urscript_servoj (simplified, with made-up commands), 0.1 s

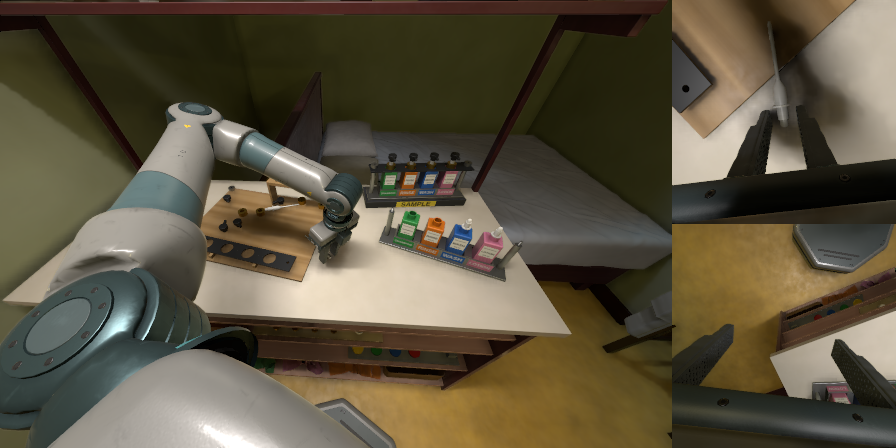R joints 117 58 -92 127 -65 98 -109, 438 -283 258, 0 0 -100, 0 100 0, 128. L joints 96 53 -111 132 -103 87 158, 456 301 17, 5 20 -98, 97 -23 0, 33. Torso joints 685. Base. Head 34 44. Camera 123 46 554, 59 40 -70, 56 -83 0
right: servoj([2.0484, 1.0134, -1.6010, 2.2182, -1.1415, 1.7133, -1.9089])
right: rq_move(0)
left: servoj([1.6820, 0.9222, -1.9433, 2.3125, -1.7982, 1.5098, 2.7495])
left: rq_move(190)
set_torso([0.685])
set_base([0.000, 0.000, 0.0000])
set_head([0.5938, 0.7691])

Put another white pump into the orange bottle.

left: servoj([1.6828, 0.9236, -1.9431, 2.3103, -1.7963, 1.5100, 2.7456])
left: rq_move(255)
set_base([0.000, 0.000, -0.0003])
